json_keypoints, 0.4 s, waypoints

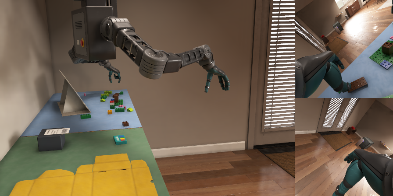R 506 -405 1019, 0 0 -100, 100 0 0, 96, tips 15 -12 123, 21 106 124, 4 106 125, -13 107 122. L 345 691 914, 0 0 -100, -85 52 0, 32, tips 15 -14 124, 15 -79 125, 7 -44 74, -10 -40 66. Base. Camera -460 -1561 1334, 43 87 -23, 89 -45 -3
{"right": {"points": [505.7, -405.4, 1139.3, 447.6, -405.4, 1019.3, 563.6, -405.3, 1019.2], "thumb": [14.9, -12.0, 123.1], "index": [21.1, 105.7, 124.2], "middle": [3.9, 106.3, 125.3], "ring": [-12.5, 106.7, 121.6]}, "left": {"points": [344.5, 690.3, 1034.1, 322.7, 704.3, 914.1, 367.0, 677.3, 914.2], "thumb": [14.6, -14.3, 124.1], "index": [15.2, -78.7, 124.8], "middle": [6.5, -43.7, 73.9], "ring": [-9.9, -40.3, 65.7]}, "base": [0.0, 0.0, 0.000]}

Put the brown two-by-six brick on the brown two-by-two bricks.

{"right": {"points": [506.0, -406.6, 1139.9, 448.0, -406.7, 1019.9, 564.0, -406.7, 1019.9]}, "left": {"points": [344.8, 688.9, 1033.5, 323.0, 703.0, 913.5, 367.6, 675.8, 913.5], "thumb": [14.7, -14.2, 124.1], "index": [15.1, -78.7, 124.8], "middle": [6.5, -43.8, 73.4], "ring": [-9.9, -40.3, 65.8]}, "base": [7.8, 25.6, 0.000]}
